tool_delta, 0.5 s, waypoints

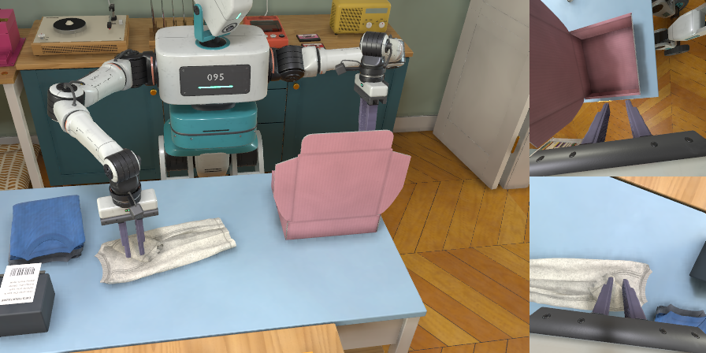R -277 970 918, 0 100 0, -95 0 -33, 21. L 317 827 1235, 4 98 -21, -15 21 97, 37. Base. Camera 1788, 3 62 78, 100 -4 0

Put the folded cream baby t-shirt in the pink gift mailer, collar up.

R484559506500500500522 L500500500
